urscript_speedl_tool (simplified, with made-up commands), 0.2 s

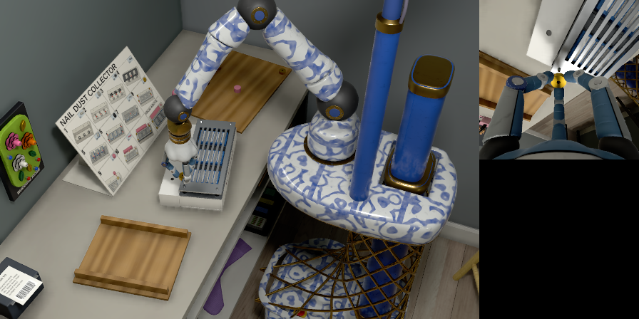R -178 1331 1267, -2 100 1, 98 2 -18, 20, tips 0 -18 146, 16 9 146, -15 9 146. Base. Camera 1462, -1 71 71, 100 1 0

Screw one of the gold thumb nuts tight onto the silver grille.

speedl(in_tool([0.000, 0.006, 0.057, 0.00, 0.00, 0.00]), a=5)
rq_move(246)
set_thumb([0.000, 0.000, 0.000])
set_index([0.000, 0.000, 0.000])
set_middle([0.000, 0.000, 0.000])
set_base([0.000, 0.000, 0.00])
